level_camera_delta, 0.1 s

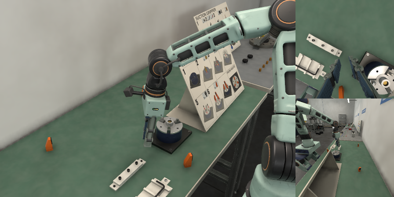R 0 630 735, -12 99 -1, -10 0 99, 28. Base. Camera 1573, 0 54 84, 100 0 0

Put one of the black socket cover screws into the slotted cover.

R476520468501474489498 B500500500
